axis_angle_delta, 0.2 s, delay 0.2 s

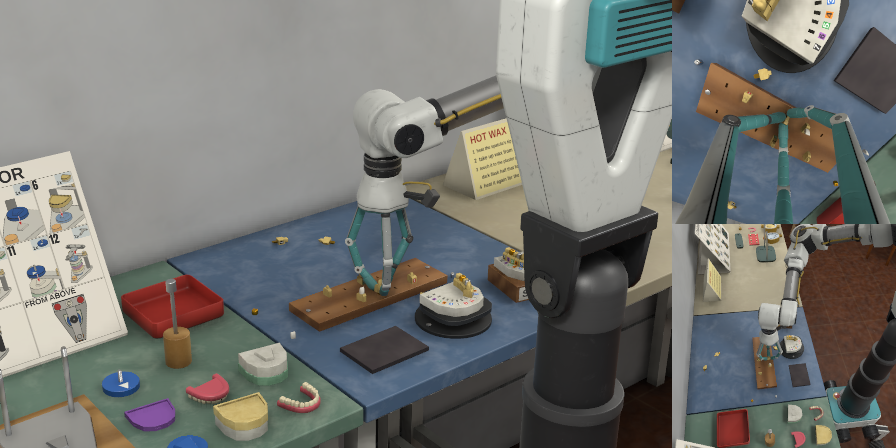R 501 -90 30, 0 0 -100, -2 100 0, 7, tips 0 -3 198, 12 5 199, -12 6 199. Base. Camera -753 878 869, 74 -52 -42, -58 -82 -1

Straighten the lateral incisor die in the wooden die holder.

position: 0.0 0.0 -0.1; rotation: -0.54 0.84 0.07 0.1; gripper: 0.0; thumb: 0.0 0.2 0.0; index: -0.4 -0.2 -0.1; middle: 0.4 -0.2 -0.1
base: 0.0 0.0 0.0
